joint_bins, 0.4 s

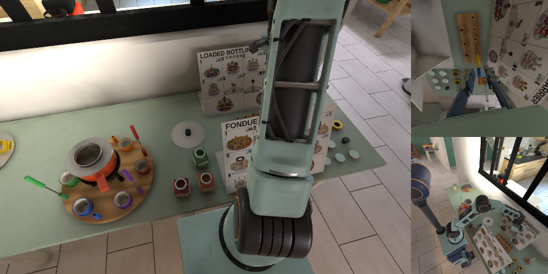R joints 17 35 -10 87 -6 51 52, 543 -289 250, 4 -22 -97, 96 28 -2, 28. Torso joints 405. Base. Camera -10 118 750, 55 -13 -83, -23 -97 0

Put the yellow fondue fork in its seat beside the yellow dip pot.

128 128 128 131 128 125 129 51 128 128 128 128
